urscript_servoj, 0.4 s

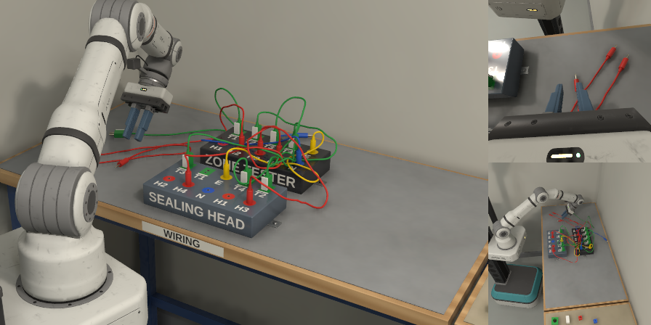R joints -35 55 65 11 101 18, 482 344 71, -64 -22 -74, -27 96 -5, 23. Torso joints 481. Base. Camera -534 -1001 805, 65 63 -43, 70 -71 2
servoj([-0.6073, 0.9585, 1.1415, 0.1920, 1.7580, 0.3143])
rq_move(202)
set_torso([0.481])
set_base([0.000, 0.000, 0.0000])

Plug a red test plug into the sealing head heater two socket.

servoj([-0.6212, 1.0299, 1.0956, 0.2247, 1.8092, 0.2698])
